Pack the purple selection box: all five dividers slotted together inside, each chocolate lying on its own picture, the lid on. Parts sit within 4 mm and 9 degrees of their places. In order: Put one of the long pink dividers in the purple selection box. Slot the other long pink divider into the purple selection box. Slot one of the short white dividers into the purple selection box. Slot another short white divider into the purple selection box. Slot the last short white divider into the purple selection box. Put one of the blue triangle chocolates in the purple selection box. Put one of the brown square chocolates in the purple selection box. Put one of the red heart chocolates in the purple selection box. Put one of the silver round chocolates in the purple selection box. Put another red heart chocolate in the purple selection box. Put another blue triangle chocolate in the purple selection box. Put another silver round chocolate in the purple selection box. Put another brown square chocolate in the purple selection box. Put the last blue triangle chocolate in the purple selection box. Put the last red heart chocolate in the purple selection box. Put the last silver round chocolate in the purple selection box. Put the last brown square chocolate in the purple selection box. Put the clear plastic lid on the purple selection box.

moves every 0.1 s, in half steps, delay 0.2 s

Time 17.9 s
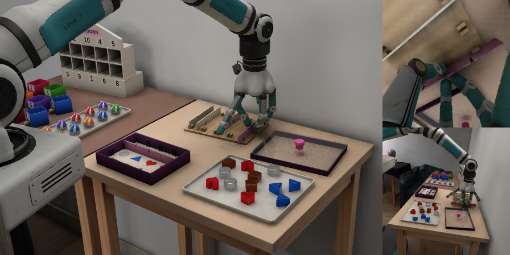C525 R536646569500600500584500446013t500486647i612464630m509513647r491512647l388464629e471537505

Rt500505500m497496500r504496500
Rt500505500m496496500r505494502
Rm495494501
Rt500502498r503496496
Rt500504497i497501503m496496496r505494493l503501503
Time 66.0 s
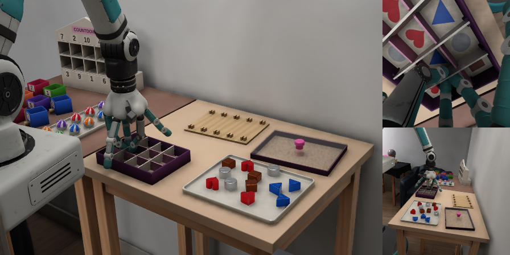C525 R457647543500600500423500564002t500492646i601467638m506507647r493507647l397467638e434498492

R499500497
hold
hold
hold
Rt500501499m498499499r502499499l498499499
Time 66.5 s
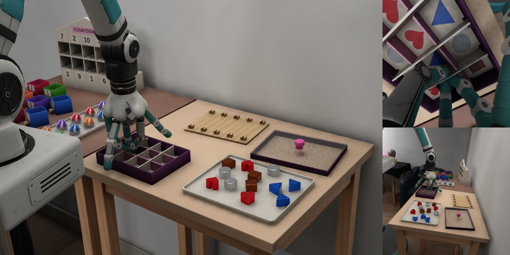C525 R457647542500600500423500564002t500492646i601467638m506507647r493507647l397467638e434499493

R501498498t500501500m500499500r501500500l499500500
Rt500499500m500501500r500501500
Rm501501500r499501500
Rt500498500
Rm501501500r499501500
Rt500496500m502503500r498503500
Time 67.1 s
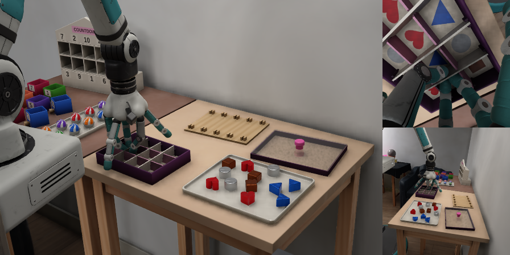C525 R457647542500600500423500564005t500491646i601467638m507508648r492508648l397467638e434499493

Ri505499497m502503499r499503499l495498496
hold
Ri504499497m501502500r499502500
Rm501502501
Rm501502501r498502501
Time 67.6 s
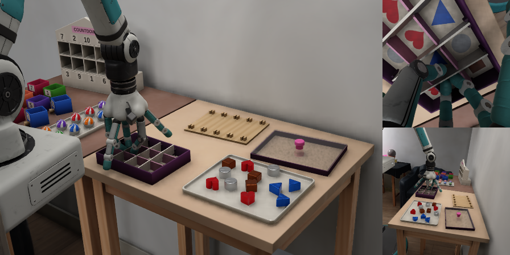C525 R457647542500600500423500564010t500487646i605466636m508510646r492510646l395466636e434499493

R501496498
R501492498m502502501
R501482498t500496500i503499498m503504500r496505501l497499497
R499466497t500492500i505498496m504505500r496506500l496499496
R521460487500504500500t500490501m505507500r495507500
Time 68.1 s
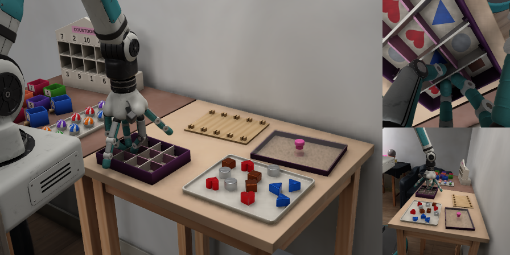C525 R457646542500600500423500564014t500486646i606466634m509512647r490512647l393465635e434498492

R559466469500514500500t500493500i503499497r497505500l494498494
R589476456500520500500t500496500l493497493
R603486448500520500500
R606492446500518500500
R607494444500516500500l496499496
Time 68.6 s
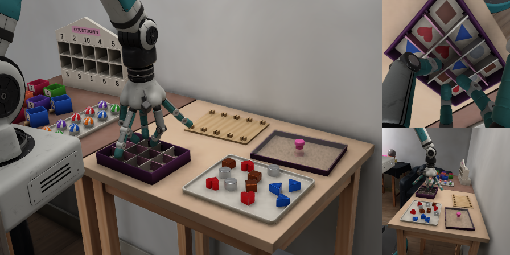C525 R471638535500600500430500572032t500476646i612464630m515519647r486520647l391465633e436495484

R606494446499516497500
R606496446499516497500
R606498446499516497500i501500500
R608498446500516500500
R606500446500516500500
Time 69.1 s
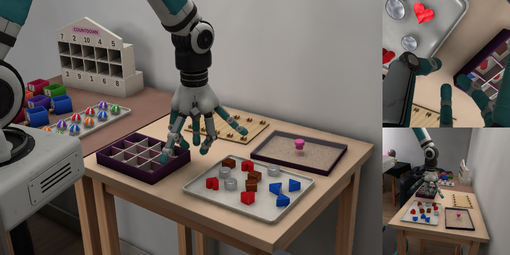C525 R498637522500600500441500581033t500475646i612464629m515520647r485520647l390464632e449497478

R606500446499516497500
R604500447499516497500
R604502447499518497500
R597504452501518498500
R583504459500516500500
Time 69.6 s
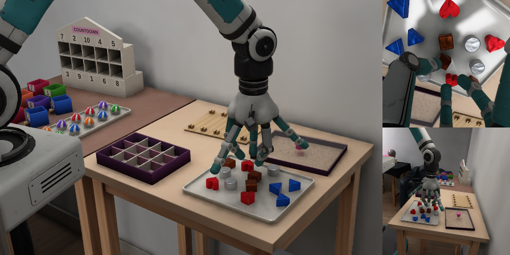C525 R531637506500600500456500590033t500475646i613464629m515520647r485520647l390464632e463503473

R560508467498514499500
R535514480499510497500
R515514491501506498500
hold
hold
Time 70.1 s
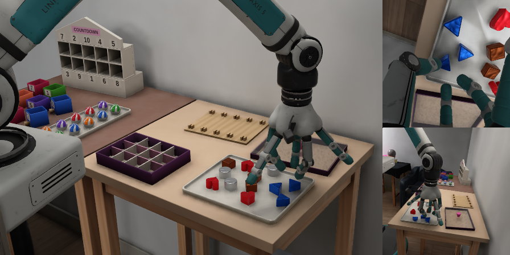C525 R549641497500600500468500595033t500475646i613464629m515520647r485520647l390464632e475512470

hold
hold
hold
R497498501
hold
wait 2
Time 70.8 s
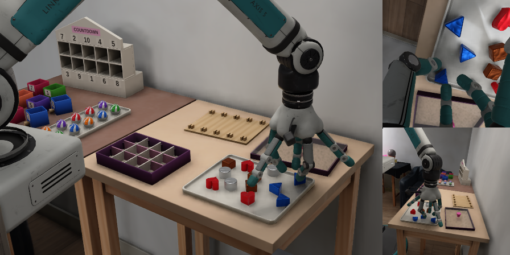C525 R549641497500600500469500595033t500475646i613464629m515520647r485520647l390464632e475513470

R507492514500498500500
R516488529500496500500
R516496529500496500500
R511504520500496500500
R504504511
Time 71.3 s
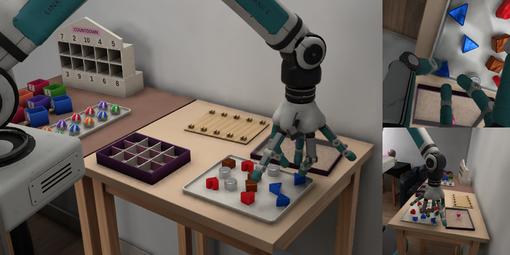C525 R551640501500600500467500594033t500475646i613464629m515520647r485520647l390464632e476514472

R501500503
hold
hold
R498512499501498498500
R498524499501496498500
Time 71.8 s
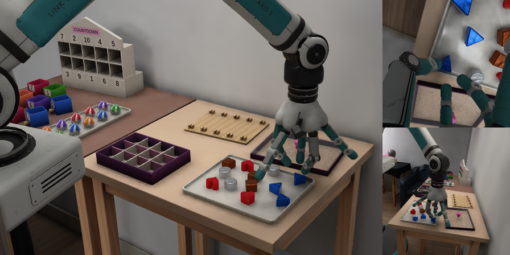C525 R552641503500600500466500594033t500475646i613464629m515520647r485520647l390464632e477516473

R498524499
R499518497t500501500m498498499r502498499l497499497
R497510497t500505500m496495499r503495499
R498504499r503496500
Rt500505500m497496500r503496500
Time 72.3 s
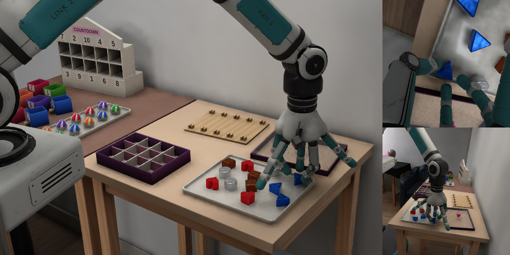C525 R553647503500600500464500593031t500476646i613464629m514519647r486519647l390464632e479519474

Rt500505500m497496500r503496500
Rt500505500r503496500
Rt500505500m497496500r503496500
Rt500501500m499499500r501499500
Rt500503498i498500502m498497498r502497498l499500499
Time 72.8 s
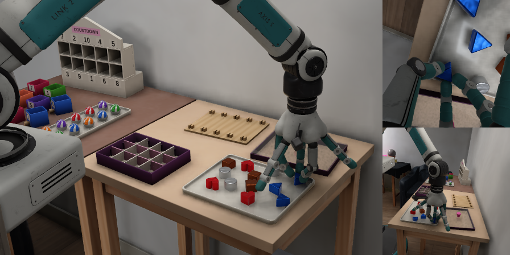C525 R553647503500600500464500593017t500483647i613464629m510513647r490514647l390464632e479519474

Ri496501504l501500501
Ri495501504m498498498r502498498l502501502
Rl502500501
R496492498i497501502l502500501
R496486498i495502504l501500501
R498474499i495502504l504502503
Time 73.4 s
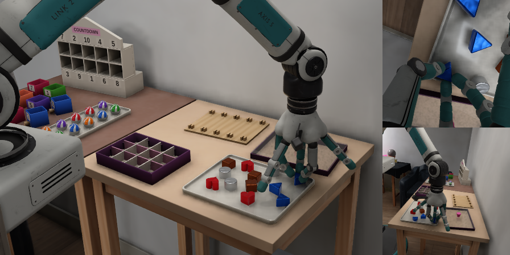C525 R553647503500600500464500593016t500484647i608465633m510513647r490513647l392465634e479519474

R492464503500506500500
R461464516500524500500l502501501
R424472530500540500500i498500501l502501501
R402482541500542500500
R396488544499542502500
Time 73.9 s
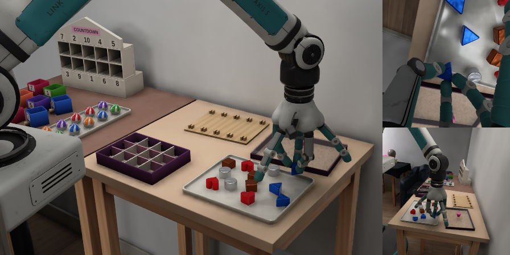C525 R551641504500600500468500595016t500484647i603467637m510513647r490513647l397467637e475514474

R394492544499540502500
R394494544500538500500
R394496544500538500500
R395498542501540503500
R395500542501540503500
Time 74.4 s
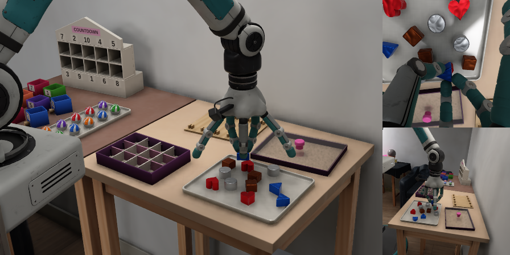C525 R521637517501600500511500599016t500484647i601467638m510513647r490513647l398467638e460503478

R397500543500540500500
R407502538500538500500
R421504531501536503500
R447508523501530503500
R468514513502522501500
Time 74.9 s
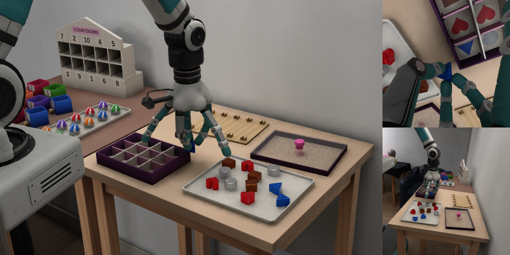C525 R493638529501600499547500588016t500484647i601467638m510513647r490513647l398467638e446497482

R485518504502512501500
R496518498
R502514496
R501508498
hold
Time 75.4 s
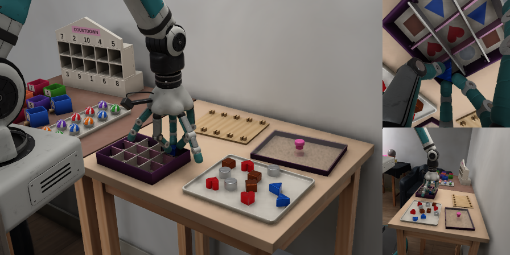C525 R484642533500600500562500579016t500484647i601467638m510513647r490513647l398467638e445498485

R501500498
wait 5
R502498496
hold
hold
hold
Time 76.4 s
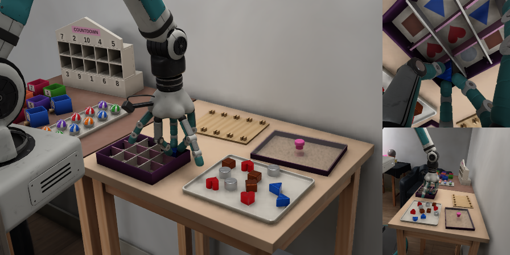C525 R484643533500600500562500579016t500484647i601467638m510513647r490513647l398467638e445499486

Rt500502499m499499499r501499499
Rt500499500m500499500r500499500
Rm500501500r500501500
Rt500499500m501501500r499501500
Rt500499500
Rm501502500r499502500
Rt500499500i503499498l497499498
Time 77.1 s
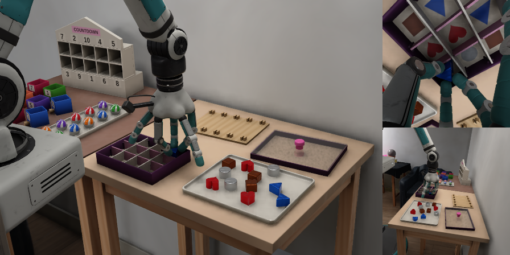C525 R485643533500600500562500579019t500482647i601467638m511514647r489514647l398467638e445499486

Rt500499500i507498495l493498495
Ri509497493l492497494
Ri508498494l493497494
Ri505499496
Ri503499497l497499497
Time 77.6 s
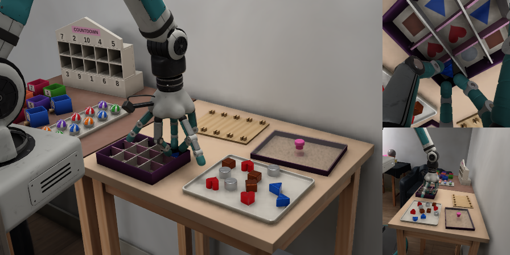C525 R485643533500600500562500579022t500481647i608464633m512516647r489516647l391465633e445499486

hold
R501492498t500497500m502502500r498502500
R501476498500496500500t500493500m504505500r496505500
R515468496500478500500t500492500m504506500r496506500
R540472489500454500500m503505500r497505500
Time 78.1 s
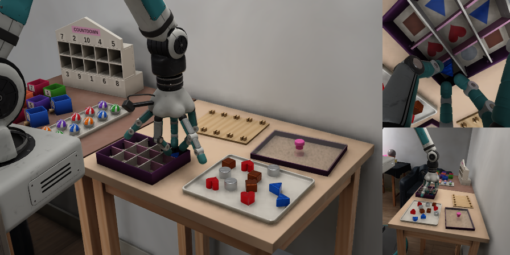C525 R485642533500600500561500579025t500479647i612463629m512516647r488516647l388463629e445498486

R564480482500434500500r498503500
R582488477500424500500
R591494476500422500500
R591500476500422500500
R578506477500430500500
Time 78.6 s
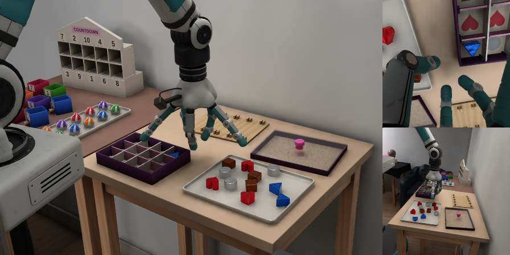C525 R500637529500600500512500599039t500472647i613463629m516522647r484522647l387463629e449498482

R558510481501440498500
R537514490499456497500
R518516495499474497500
R503514497501486498500
R499506497
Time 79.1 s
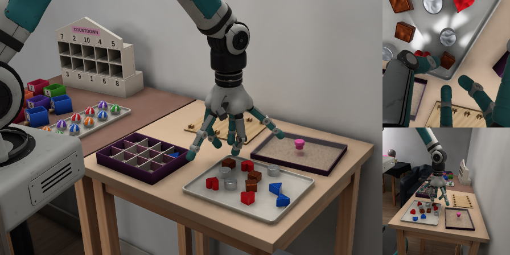C525 R517640524500600500458500591039t500472647i613463629m516522647r484522647l387463629e459504482

hold
hold
R498512499500502500500
R498524499
R498524499
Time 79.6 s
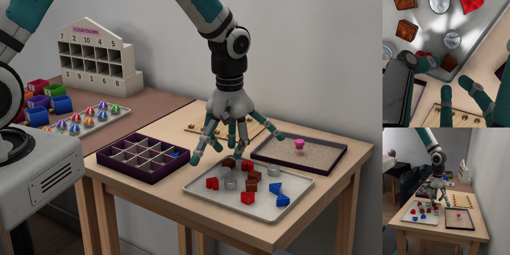C525 R517641524500600500454500589039t500472647i613463629m516522647r484522647l387463629e460505482

R498516499t500503500m499498500r501498500
R499510497t500506500m497496500r503496500
R499506497m497496500r505493500
Rt500506500m497496500r503496500
Rt500506500m497496500r503495500
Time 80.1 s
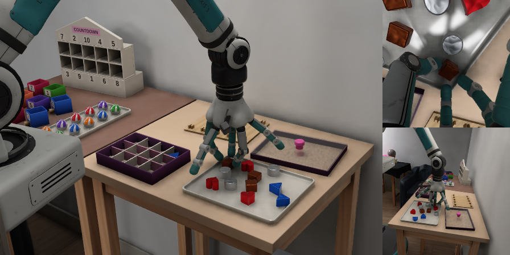C525 R517647524500600500455500589033t500476647i613463629m514520647r485520647l387463629e463508484

Rm497496500r502497500
Rt500503498i499501501m498497498r502497498l501500501
Rt500503498i496502504r502498498l504501503
Rt500505498i495502505m497496498r503497499l505502504
Ri494502505r502498500l505502504
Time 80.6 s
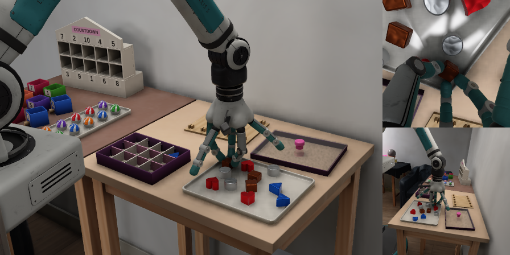C525 R517647524500600500455500589021t500482647i612464630m512517647r489514646l388464629e463508484

Ri494502504
Ri496501503m497495498l502501502
R500494500t500503498i496501503r502498499l502501502
R500486500
R498474499i499500501m498496498r501498499l503501503
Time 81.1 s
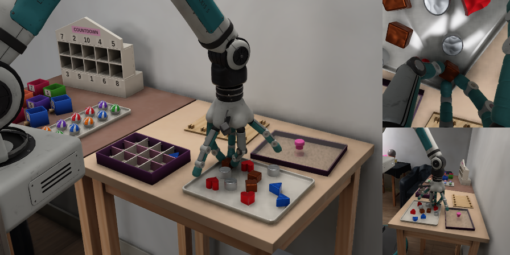C525 R517647524500600500455500589020t500483647i604466636m512517647r490514647l393466634e463508484

R493466497m498496498
R464464493500498500500l503501502
R429470489500494500500i499500500r502499499
R406478486500494500500m497495498
R398486484500494500500
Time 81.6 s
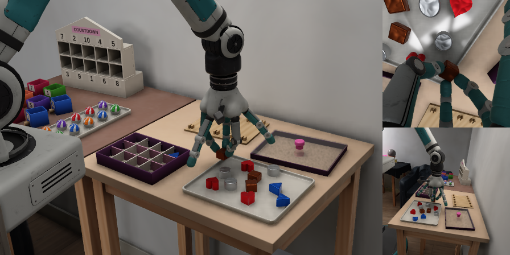C525 R512640524500600500454500589020t500482647i603466637m512516647r490513646l397467637e458503481

R393492485499494502500
R396498484499494502500
R409500485499494502500
R423502486499494502500
R445508491502496501500
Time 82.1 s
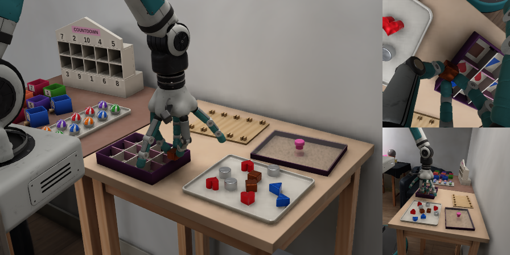C525 R484637520500600500449501586020t500482647i602467637m512516647r490513646l398467638e442493477

R466514494502496501500
R485516496
R496518498
R501514498
R501508498
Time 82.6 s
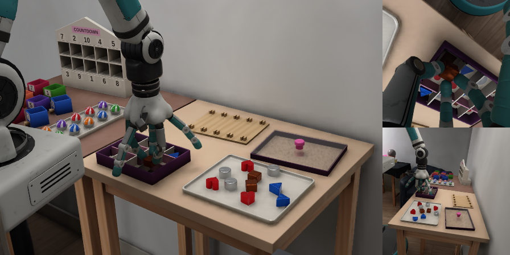C525 R473641518500600500446500584020t500482647i602467637m512516647r490513646l398467637e437492476

hold
R501500498
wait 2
Rt500502499i500500501m498496498r501499499
Rt500501500i500500501m499499500r500499500
Rt500499500i499500500m500501500r500501500
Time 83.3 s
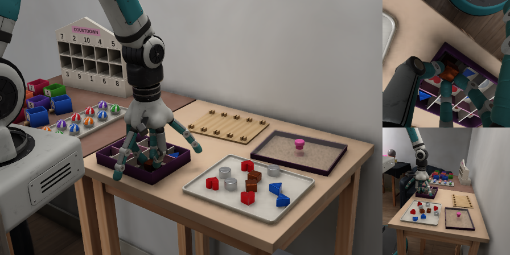C525 R473643518500600500446500584020t500482647i602467637m512516647r490513646l398467637e439493478

Rr500501500
Ri500500499m501501500r499501500
Rt500499500r499502500
Rt500498500m501501500r499502500
Rt500499500r499502500
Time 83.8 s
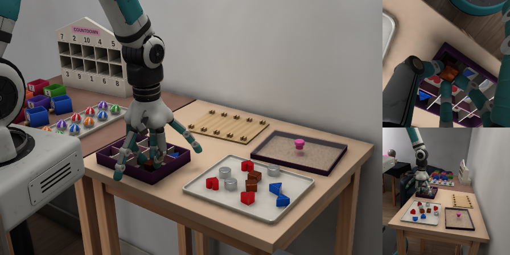C525 R473643518500600500446500584023t500481647i601467638m513517648r490514646l398467637e439493478

Ri504499498m500500499l497499498
Ri506498496m499499499r499501500l493498495
Ri507498494l492497494
Ri506498495l493497494
Ri505499496
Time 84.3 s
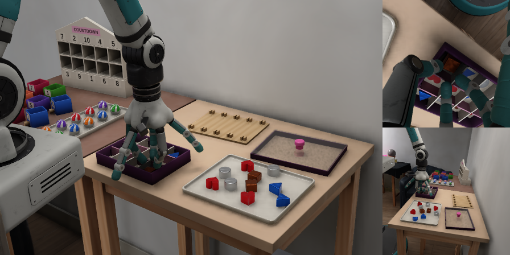C525 R473643518500600500446500584025t500479647i606465635m513518647r488516646l393466635e439493478

R499496497
R496482498499500502500i501500499l498500499
R489468495498500504500i501500499l499500499
R461466485498500510500
R428474475497500518500l499500499
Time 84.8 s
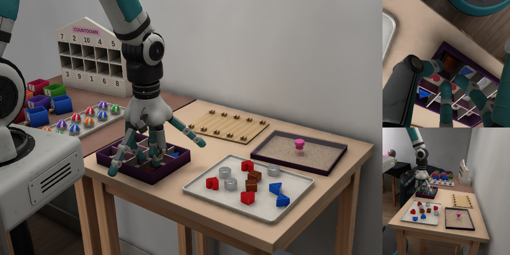C525 R472641518499600500446500584025t500479647i612464630m513517647r488516646l388463629e438492477

R408486471495500522500l498499498
R404496470493500521500
R416502473494500519500l497499497
R433508478497500518500
R459516484499500513500
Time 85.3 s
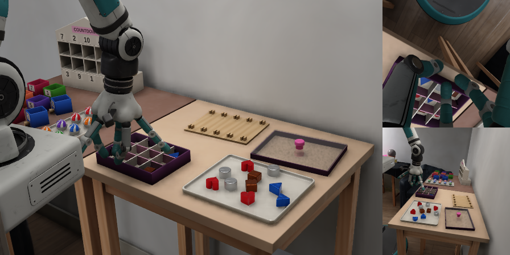C525 R450636511483598495446495584025t500479647i613464629m513517647r488516646l389464631e430488471

R480522491499500508500
R495514496
R501504498
hold
hold
